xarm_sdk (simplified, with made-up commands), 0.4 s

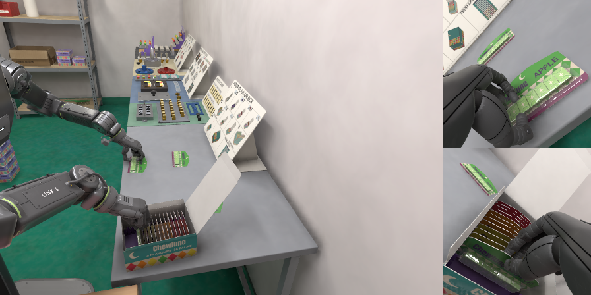R 511 -101 86, 14 3 -99, 96 22 14, 0, tips 13 31 104, 21 42 105, 6 44 106, -8 36 47, -18 35 43. L 395 347 1, 0 0 -100, -99 -16 0, 8, tips 15 -24 91, 16 -52 92, 6 -37 57, -8 -34 51, -17 -33 46. Base. Camera 666 -661 643, 8 87 -49, 100 -5 6
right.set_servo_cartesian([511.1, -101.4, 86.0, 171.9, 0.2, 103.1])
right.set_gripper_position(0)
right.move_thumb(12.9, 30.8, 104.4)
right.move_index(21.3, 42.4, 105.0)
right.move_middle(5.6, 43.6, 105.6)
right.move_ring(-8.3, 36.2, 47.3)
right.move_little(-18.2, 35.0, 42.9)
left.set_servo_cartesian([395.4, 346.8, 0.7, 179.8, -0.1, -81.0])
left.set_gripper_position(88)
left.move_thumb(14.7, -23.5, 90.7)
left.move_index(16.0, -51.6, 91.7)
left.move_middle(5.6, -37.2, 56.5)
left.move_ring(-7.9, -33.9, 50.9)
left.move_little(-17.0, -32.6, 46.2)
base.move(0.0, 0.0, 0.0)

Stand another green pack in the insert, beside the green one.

right.set_servo_cartesian([511.1, -97.8, 103.3, 171.9, 0.2, 103.1])
right.set_gripper_position(166)
right.move_thumb(12.8, 23.8, 104.4)
right.move_index(21.1, 53.6, 105.0)
right.move_middle(5.7, 53.9, 105.5)
right.move_ring(-8.3, 36.2, 50.3)
right.move_little(-18.2, 35.1, 44.9)
left.set_servo_cartesian([406.4, 336.1, 71.7, 190.4, 1.8, -75.4])
left.set_gripper_position(0)
left.move_thumb(15.1, -30.2, 88.0)
left.move_index(17.0, -43.0, 87.6)
left.move_middle(5.6, -37.2, 53.6)
left.move_ring(-8.9, -33.9, 48.4)
left.move_little(-17.0, -32.6, 44.2)
